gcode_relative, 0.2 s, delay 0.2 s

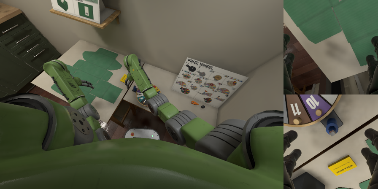R 523 104 101, 1 0 -100, -53 85 -1, 109, tips 18 -62 147, 18 63 147, -18 64 147, -18 -63 147. L 399 486 146, 0 0 -100, 64 -77 0, 126, tips 18 74 147, 18 -74 147, -18 -74 147, -18 74 147. Base. Camera 95 8 792, 43 3 -90, 8 -100 0

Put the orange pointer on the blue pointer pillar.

T1 G91 G1 X-7.9 Y-44.4 Z-0.4 A-0.2 B0.1 C3.3 S82.1
T1 M100 (thumb) 0.0 4.1 0.0
T1 M100 (index) 0.0 -8.8 -0.1
T1 M100 (middle) 0.0 -8.1 -0.1
T1 M100 (ring) 0.0 8.3 -0.1
T2 G91 G1 X-0.1 Y-0.3 Z0.2
